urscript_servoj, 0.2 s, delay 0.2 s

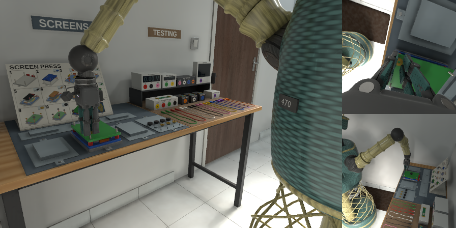R joints 137 27 10 111 -49 -37 -4, 686 -317 77, 0 0 -100, 58 -82 0, 15. Torso joints 621. Base. Camera 487 412 349, -10 -95 -29, -99 10 3
servoj([2.3951, 0.4744, 0.1779, 1.9407, -0.8549, -0.6399, -0.0642])
rq_move(220)
set_torso([0.621])
set_base([0.000, 0.000, 0.0000])

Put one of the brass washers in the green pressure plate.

servoj([2.3905, 0.4719, 0.1795, 1.9375, -0.8550, -0.6354, -0.0628])
rq_move(228)
set_base([0.000, 0.000, 0.0002])
